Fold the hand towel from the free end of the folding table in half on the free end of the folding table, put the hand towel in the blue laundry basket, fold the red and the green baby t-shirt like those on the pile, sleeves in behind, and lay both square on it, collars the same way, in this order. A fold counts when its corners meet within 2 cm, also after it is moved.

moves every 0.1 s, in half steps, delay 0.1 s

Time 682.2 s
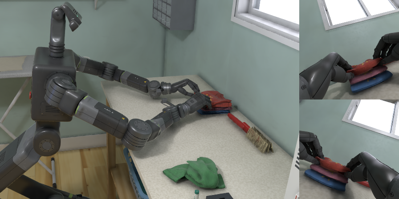C523 R571679653565549559552415513003t515537626i522558626m504554627r487549622l472551610e491668553 L564679682585548477448585487003t515464626i522446627m503447626r487451622l471450609e445669732

R503490500t499484499i499512499m500514499r499521500l500522500 L504492501t500514498i499483499m501483499r499479501l500477500
R501490501t500482499i499514499m500517499r501514499 L503490500t500516499i499483499r501486500l502483499
R501490501i500509500m500511500r501508499l502507499 L500490500t500515500i500488499m500491499r501493499l501492499
R501494501t500489500r501505499l501504499 L500492500t499512500m500496500r501494499l501496499
R501494501t499491501m500501500 L503494500t499510500i500499500l501497500
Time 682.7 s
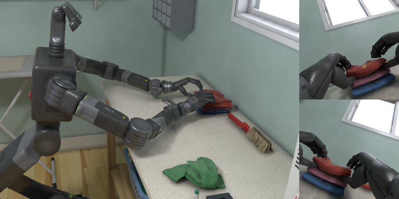C523 R572677653565548559552415513034t516523623i521573625m504573625r487571622l472573610e492667553 L565677682585548477448585487034t515477623i521427625m504428625r488431622l472427609e446668731

R501492501t499492501r500502500 L503494500t499509500
R503492500 L503494500
R503492500 L503492500t499505501
R503492500t500498500 L503492500t499503501
Lt499501501
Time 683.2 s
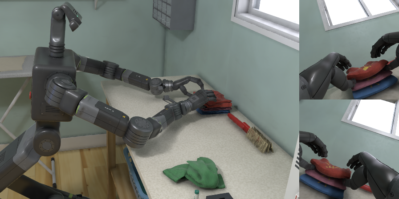C523 R573676654565549559552416513041t515517624i521573625m504573625r488573621l472575609e492667553 L566676682584548477448585488041t515484624i521427626m504428625r488427622l473425609e446668731

Rt500502500 Lt500499501
Rt500504500 Lt500499501
Rt500504500 Lt500498501
Rt500503500 Lt500498500
Lt500498500
Lt500498499
R494498497 L493496499
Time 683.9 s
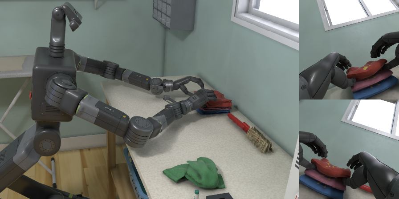C523 R574675654565549559552415513037t515521624i521573625m504573625r488573621l472575609e492666554 L567675682584548477448585488038t515480625i521427626m504428625r488427622l473425609e446667731

R487498496 L486496497
R482498496e500496492 L482498496t500499500e496496510
R477496497e500496489 L479498496
R479496496e498498490 L480496495
R479496496e496502490 L480496495
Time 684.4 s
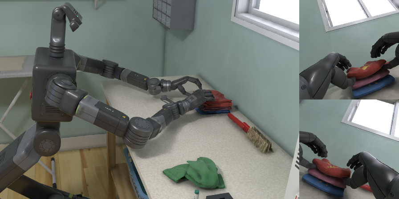C523 R570675653565549559552415513037t515521624i521573625m504573625r488573622l472575609e492666551 L563675681585548477448585488036t515479624i521427626m504428625r488427622l473425609e445667734

R480498495e497502492 L480498495
R480498495e497502492 L479498496
R479498496e497502492 L479498496
R479498496e497502492 L480498495
R484490493499500507500e503486489 L483490497499500507500
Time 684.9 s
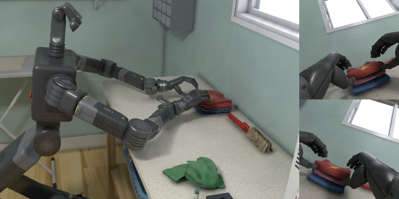C523 R565675652565549559552415513037t515521624i521573625m504573625r488573622l472575609e491666548 L558675680585548477448585488036t515479624i521427626m504428625r488427622l473425609e442667736

R489474492496500518500e511456486 L487474504496500518500
R493460490495500528500e517430483 L489460506495500528500
R493458487493500533500 L489458509493500533500
R493460487492500534500 L489458509492500534500
R494460486492500534500 L490460510492500534500
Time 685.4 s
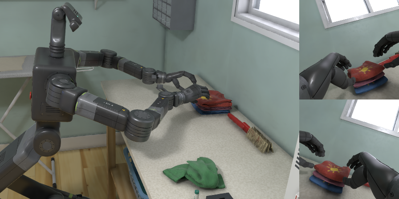C523 R563669649554563556568428516037t515521624i521573625m504573625r488573622l472575609e493654544 L555669681573563474433572484036t515479624i521427626m504428625r488427622l473425609e443654740

R494460489492500534500 L490460507493500535500
R494460489492500534500 L489460509493500535500
R501462487492500534500e501412507 L494462511492500534500e504406493
R511466489492500534500e500416514 L504468513492500534500
R517470491492500534500e500422525 L511470514493500535500
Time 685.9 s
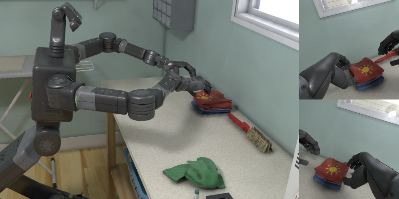C523 R562660646532580551586453521037t515521624i521573625m504573625r488573622l472575609e495633543 L553660684552580469414547479036t515479624i521427626m504428625r488427622l473425609e444631742

R521474493492500537500e500438531 L516472515492500537500
R521470493493502535500e502454535 L516470515492498534500
R518472493493502535500e506468542 L516472515492498534500
R513476496493500527500 L510476510493500527500
R504488499497498514500 L503488503496502516500
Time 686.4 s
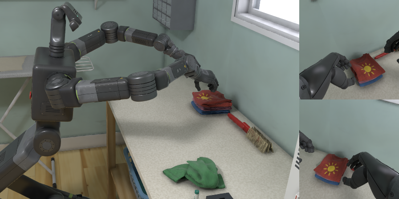C523 R567654644506589545596482522037t515521624i521573625m504573625r488573622l472575609e495618551 L557654688526589463405518476036t515479624i521427626m504428625r488427622l473425609e448615734

hold
hold
hold
hold
R467494479497500503500t500497500i500503500m500503500r500503500l500504500 L466494486500500503500t500503500i500498500m500497500r500497500l500498500
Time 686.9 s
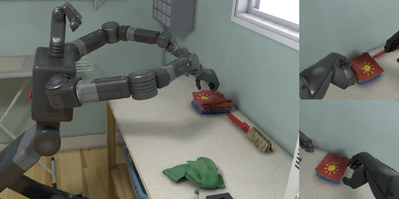C523 R567653644503590544596486523037t515521624i521573625m504573625r488573622l472575609e495617553 L557653688522590462404514477036t515479624i521427626m504428625r488427622l473425609e449615733

R437490461497500506500t500493500i500506500m500507500r500507500l501507500 L433490474500500506500t500507500i500493500m500493500r500493500l500493500e469472520
R420484450496502507500i500506500m500506500 L415484467501500507500
R417486450496500507500l500503500e470480440 L415484467501500507500
R422488451494500509500 L418490470502500510500
R426492453494500509500 L422492471502500510500e470476513
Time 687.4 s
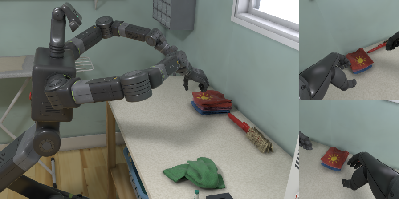C523 R549651632498591541597492523050t515514624i521579625m504579625r487580621l472581609e489613537 L537651681517591463403508476050t515485624i521421625m504421625r488420622l473418609e440609739

R425488451494500509500 L420488470502500510500e469472512
R422488451494500509500 L418488470502500510500e472474509
R419490451494500509500 L416490468500502508500
R426490456496498507500 L425488471500502508500
R454492472 L452492484
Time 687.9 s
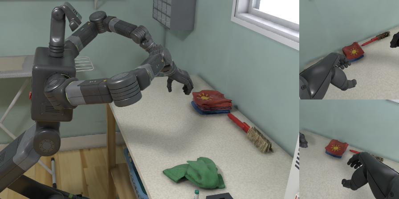C523 R530648619493593537597499523050t515514624i521579625m504579625r487580621l472581609e479611523 L517648673510592463403501477050t515485624i521421625m504421625r488420622l473418609e432603742

R484496490 L482496493
R499498501499500501500
hold
R497496500
B500498500
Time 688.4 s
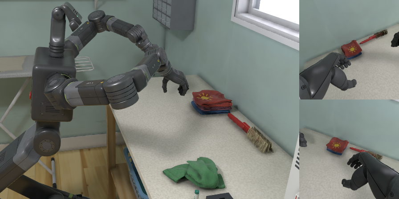C523 R528648618491593536597500523050t515514624i521579625m504579625r487580621l472581609e478612521 L515648672509593463403500477050t515485624i521421625m504421625r488420622l473418609e432603742

B500493500
B500485501
B499477501
B499470502
R499500493 B499463502
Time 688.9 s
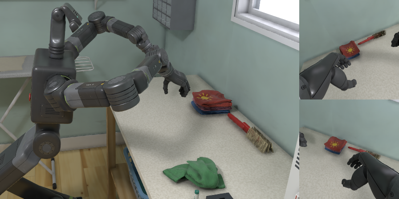C523 R530648610491593536597500523050t515514624i521579625m504579625r487580621l472581609e480612512 L517648664509593463403500477050t515485624i521421625m504421625r488420622l473418609e433602733

B499457502
B498451503
B498446503
B498442503
B498440503
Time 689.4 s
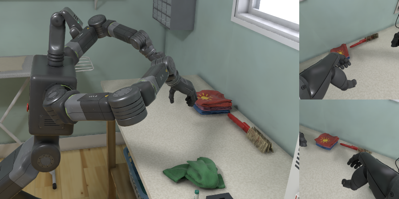C523 R535648584491593536597500524050t515514624i521579625m504579625r487580621l472581609e487612486 L522648638509593463403500476050t515485624i521421625m504421625r488420622l473418609e438602706

B498436504
B499434504
B499434504
B498433503
B498435503
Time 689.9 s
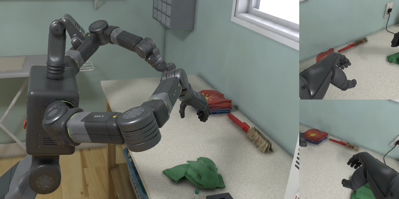C523 R543648554490593536597500526050t515514624i521579625m504579625r487580621l472581609e495612459 L529648607510593464403500474050t515485624i521421625m504421625r488420622l473418609e443603678

B498437504
B498441504
B498444503
B498448502
B499454502
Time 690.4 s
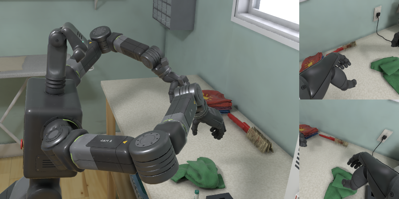C523 R551648520490593536596500527050t515514624i521579625m504579625r487580621l472581609e506612422 L536648574510593464404500473050t515485624i521421625m504421625r488420622l473418609e450603640

B499460502
B499465502
B499473502
B500480501
B500488501
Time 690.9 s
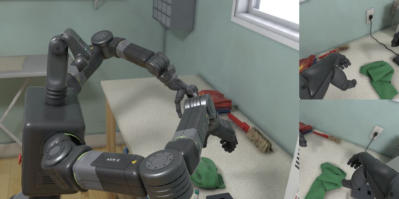C523 R556648504490593536596500528050t515514624i521579625m504579625r487580621l472581609e511612406 L540648557510593464404500472050t515485624i521421625m504421625r488420622l473418609e454603624

hold
hold
hold
hold
hold
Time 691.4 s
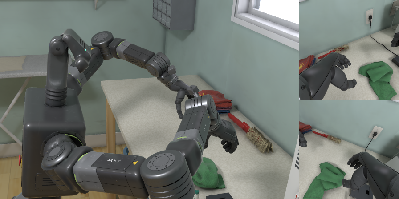C523 R556648504490593536596500528050t515514624i521579625m504579625r487580621l472581609e511612405 L540648557510593464404500472050t515485624i521421625m504421625r488420622l473418609e454603623

R494504509493486501500t500504500i500497500m500497500r500497500l500498500 L490502507501502496500
R490510524489472503500t500503500i500499500m500499500r500495500l500495500 L482508519503504491500
R489512534484466504500t500509499i500496499m500498499 L476512527501506490500
R489512531484466504500t500502500i500497500m500497500 L476512527500506489500
R488512530484466504500t500505500i500497500m500498500 L478510526503506489500
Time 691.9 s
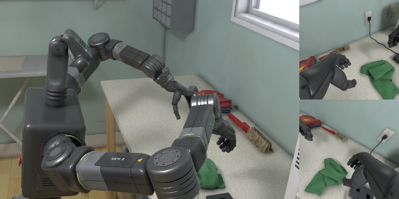C523 R554651508482595525589505545041t515520624i521576625m504577625r488575622l472577609e514612409 L537650561514592465403506475050t515485624i521421625m504421625r488420622l473418609e450605626

R488512527484466504500t500498500i500499500 L478510523503506489500
R489512528486466503500t500503500i500498500m500499500 L479510521501506490500
R489512528486466503500t500498500i500500501e520496545 L479510521501506490500
R488514530484466504500 L478510523503506489500
R489514528483466503500 L478510523503506489500
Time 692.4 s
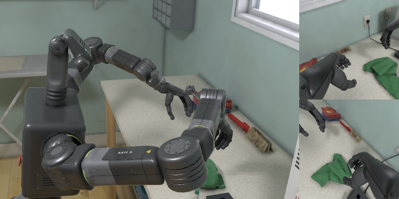C523 R551655516473596502569518570039t515520624i521574626m504575625r488575622l472577609e521611423 L532653567523591466403517481050t515485624i521421625m504421625r488420622l473418609e438612633

R488514530484464504500 L478512523501506490500
R488514527486466503500i500500499 L478510523501506490500
R488514527486466503500 L478510523503506489500
R486514528484466504500 L479510521503506489500
R486512528484466504500 L479510521501506490500
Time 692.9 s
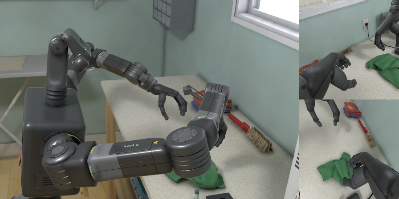C523 R548659522472594482546529584040t515520624i521574625m504575625r488575622l472577609e525612434 L527657573529590466404526486050t515485624i521421625m504421625r488420622l473418609e430618637

R488514527483466503500 L479510521501506490500
R489516523484468499500e505496558 L483512511501506490500
R489518520486468497500 L489514497501506490500
R489518517486468494500 L491516492500508492500
R490520516486468494500 L493516490501508493500
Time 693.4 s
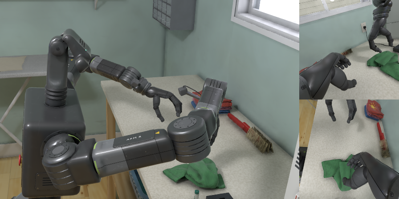C523 R545663528482590460517543589040t515520624i521574625m504575625r488575622l472577609e527613452 L523661576535587465407535493050t515485624i521421625m504421625r488420622l473418609e421626639

R490520516486470494500 L493518493501508493500
R489520517486470494500 L491516492500508492500
R489520517486470494500 L490516493500508492500
R487520516486468494500 L491516492500508492500
R487520516486468494500 L491516492500508492500
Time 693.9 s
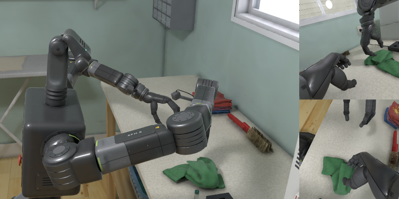C523 R543669533500584446495554584040t515520624i521574625m504575625r488575622l472577609e526615464 L522666575539584463409541500050t515485624i521421625m504421625r488420622l473418609e418629640

R487520516484470493500 L491516492500508492500
R489520517486470494500e489500545 L491516492500508492500
R489518514487470496500 L491514492501508493500
R493510507491480497500 L494508494
hold
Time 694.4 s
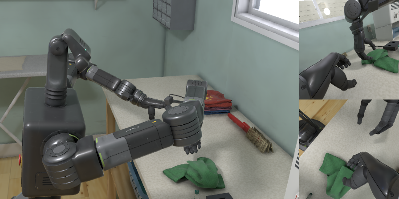C523 R542674536518577438478564574040t515520624i521574625m504575625r488575622l472577609e524616474 L520670573541582460412547506050t515485624i521421625m504421625r488420622l473418609e416632640

hold
hold
hold
R499506499
R500516497
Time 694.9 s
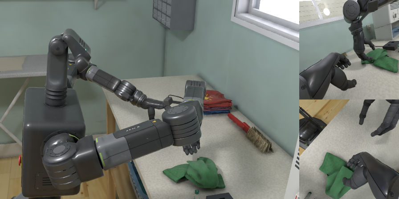C523 R542674536518577438478564574040t515520624i521574625m504575625r488575622l472577609e524616474 L520670573541582460412547506050t515485624i521421625m504421625r488420622l473418609e416632640

R501520493
R501520493
R501518493
R501518493
R501510490
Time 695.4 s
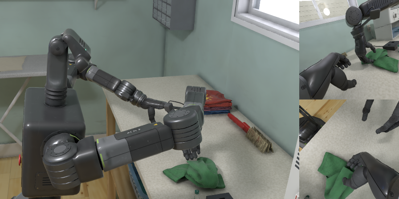C523 R542679535518577438478564573040t515520624i521574625m504575625r488575622l472577609e525619473 L520670573541582461412547505050t515485624i521421625m504421625r488420622l473418609e416632640

R503504486
R503498483501500499500
R503498483
R503496483
R503496483
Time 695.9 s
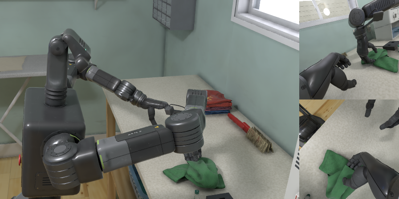C523 R543681532518577439478564574040t515520624i521574625m504575625r488575622l472577609e526619469 L520670573541582461412547506050t515485624i521421625m504421625r488420622l473418609e416632640

R504498482
R503498483
hold
R500498494
hold
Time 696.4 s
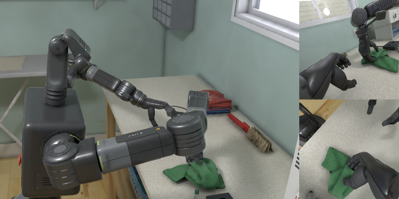C523 R544681529518577439478564574040t515520624i521574625m504575625r488575622l472577609e527619467 L520670573541582460412547505050t515485624i521421625m504421625r488420622l473418609e416632640

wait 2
R499498499t500502500i500498500m500497500r500497500l500497500
R497500500t500504500i500496500m500495500r500495500l500495500
R497502500t500504500m500495500r500495500l500495500
R497502500t500504500i500496500m500495500r500495500l500495500
Rt500503500i500496500m500495500r500495500l500495500
R499500499t500503500i500496500m500495500r500495500l500495500
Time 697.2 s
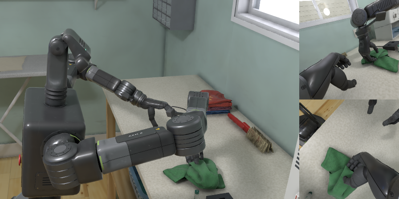C523 R544681530518577439478564574030t515524624i521570625m504568625r488568622l472570609e527620467 L520670573541582460412547505050t515485624i521421625m504421625r488420622l473418609e416632640

R500502500t500504500i500496500m500495500r500495500l501494500
R499502501i500496500m500495500r500495500l501494500
R497502500t500504500i500496500m500495500r500495500l500495500
R497502500t500504500i500496500m500495500r500495500l500495500
Rt500504500i500496500m500495500r500495500l500495500
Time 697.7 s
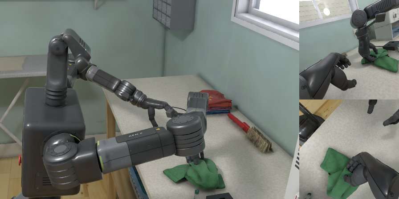C523 R544682530518577439478564574016t515530624i521563625m504559625r488559622l472560609e527620468 L520670573541582460412547505050t515485624i521421625m504421625r488420622l473418609e416632640

Rt500504500i500496500m500495500r500495500l500494500
Rt500504500i500496500m500495500r500495500l500494500
Rt499505500i500496500m500495500r500495500l500494500
Rt499505500i500496500m500494500r500495500l500494500
Rt500505500i500495500m500494500r500495500
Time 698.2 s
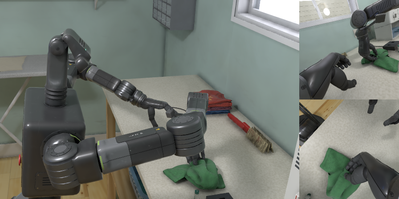C523 R544682530518577439478564574005t515535625i521557625m504553626r487552622l472552610e527621468 L520670573541582460412547505050t515485624i521421625m504421625r488420622l473418609e416632640

Rt500506500i500495500m500494499r500495500
Rt500508500i500494500
Rt500504499i500494499
Rt500506498i500494498
Rt501512497i499495498m501495498
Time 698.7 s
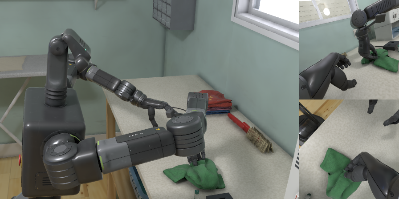C523 R544682530518577439478564574000t515535626i521552626m503550627r487547622l472549609e527621468 L520670573541582460412547505050t515485624i521421625m504421625r488420622l473418609e416632640

Rt501517495i499494498m501495497
Rt502521493i499491497m501493497
Rt502523492i499489496m501492496
Rt502523491
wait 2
R499486493504500501500e500490492
R498476490509500503500e501488479
R501470487511500503500e501486470
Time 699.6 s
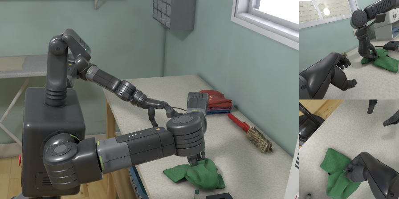C523 R544681530518578440478563575000t515538626i522552626m504549627r487547622l472549609e527619466 L520670573541582460412547505050t515485624i521421625m504421625r488420622l473418609e416632640

R500472489513500504500
R500472489511500503500
R500474489511500503500
R501472487511500503500
R500474489511500503500
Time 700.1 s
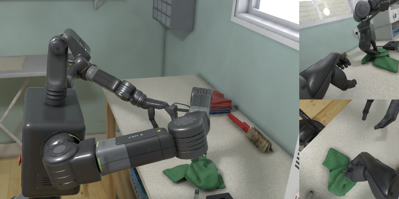C523 R544675528515584449476554581000t515538626i522552626m504549627r487547622l472549609e527617458 L520670573541582460412547505050t515485624i521421625m504421625r488420622l473418609e416632640

R500482492509500503500
hold
hold
hold
hold
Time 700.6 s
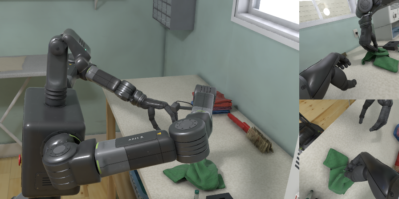C523 R545672527514587453475549583000t515538626i522552626m504549627r487547622l472549609e528617456 L520670573541582460412547505050t515485624i521421625m504421625r488420622l473418609e416632640

hold
hold
R497500497
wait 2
R500498497
hold
R500496497
R499484496506506500500
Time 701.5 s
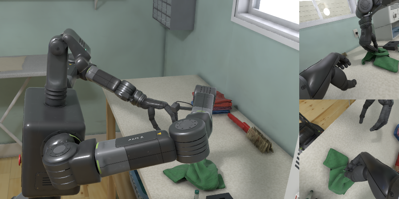C523 R545672527514587452475550583000t515538626i522552626m504549627r487547622l472549609e528617456 L520670573541582461412547505050t515485624i521421625m504421625r488420622l473418609e416632640

R496470496511510503500
R497462494514512503500
R497464494514512503500
R497464494514512503500
R497464494514512503500e495486473
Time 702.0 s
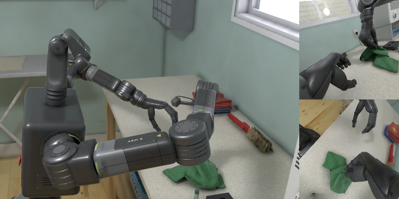C523 R544665526508591460482541590000t515538626i522552626m504549627r487547622l472549609e527616451 L520670573541582460412547506050t515485624i521421625m504421625r488420622l473418609e416632640

R497464494514512503500 Le499498501
R496464496514512503500 L497498497
R496462499516514501500
R494462500517518500500
R494462503517518500500
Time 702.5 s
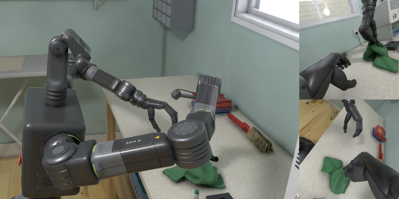C523 R543655527502596474494526596000t515538625i522552626m504549627r487547622l472549609e526612442 L520670573541582460412547505050t515485624i521421625m504421625r488420622l473418609e416632640

R494462503514518500500
R494462503516518498500
R493462501517518500500
R493462501517518500500
R494464503514516500500
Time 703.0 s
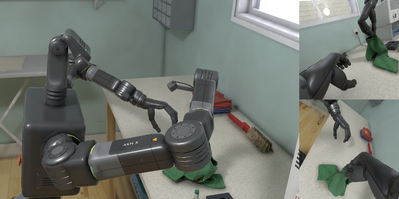C523 R542647528499599486508514599000t515538625i522552626m504549627r487547622l472549609e525611438 L520670573541582460412547505050t515485624i521421625m504421625r488420622l473418609e416632640

R496476501508510500500
hold
hold
hold
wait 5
R497480500506510500500e493486493 L497488509496500501500
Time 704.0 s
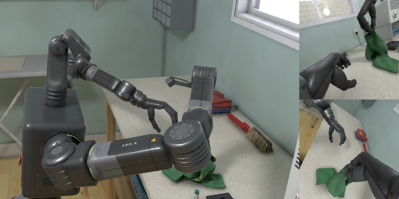C523 R541644529498600491514509599000t515538625i522552626m504549627r487547622l472549609e524610435 L520670573541582461412547505050t515485624i521421625m504421625r488420622l473418609e416632640

R494460503511518500500e490480490 L496480521490500504500
R494450503514520500500e487474487 L495474528487498504500
R493452504511520500500e489478492 L493476527487498504500
R494454503511520500500e489480492 L496476527489498506500
R494456503513520501500e490482493 L496478527489498506500
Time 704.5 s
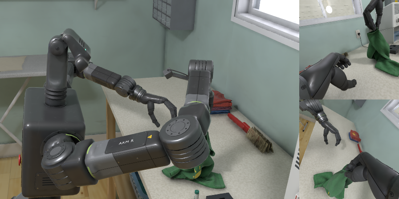C523 R540635531498600499527501596000t515538625i522552626m504549627r487547622l472549609e522605433 L519665578539580454410545501050t515485624i521421625m504421625r488420622l473418609e411631640

R496452501513520501500 L497474525489498506500
R494452503513520501500 L495476526489498506500
R494454503511520500500 L495476526489498506500
R494454503511520500500 L495476526489498506500
R494454503511520500500 L495474526490498504500
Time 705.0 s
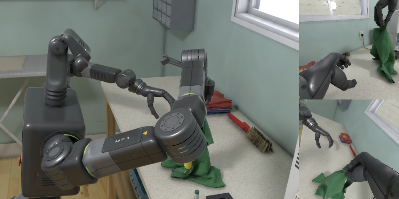C523 R539622533498599511546491588000t515539625i522552626m504549627r487547622l472549609e518599431 L518659586536576446408539494050t515485624i521421625m504421625r488420622l473418609e405632639

R493454501513520501500t502522492 L495474526490498504500
R493452501513520501500e482472496 L495476526489500506500
R494452503513520501500 L496476524487498504500
R493454507513520498500i498488495 L495476520489498503500
R490456510511520497500 L493474516489498503500
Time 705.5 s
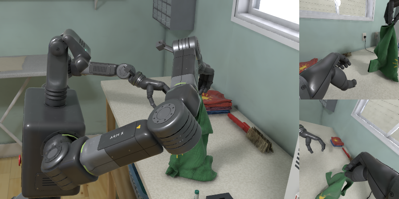C523 R538611535500597523561482577000t515539625i522553626m504550627r487547622l472549609e514592430 L517653593534572439407535489050t515485624i521421625m504421625r488420622l473418609e402634639

R490456510510520496500 L494474511489498503500
R490454510510518496500 L496474513489498503500
R492454511511518494500 L494474514487498502500
R492454511513518496500 L494476514487496502500
R492456511511520497500e478468514 L496476513489496503500
